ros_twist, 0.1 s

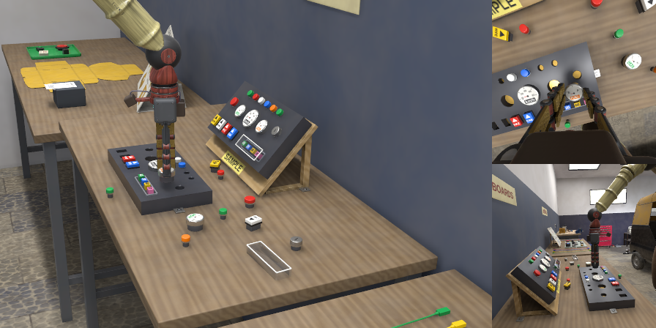R 593 -198 954, 0 0 -100, -57 -82 0, 40. Camera -248 -1361 1545, 64 67 -38, 73 -68 2

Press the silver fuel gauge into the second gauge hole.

twist: {linear: {x: 0.081, y: 0.110, z: -0.029}, angular: {x: 0.00, y: 0.00, z: 0.17}}
gripper: {position: 0.001}
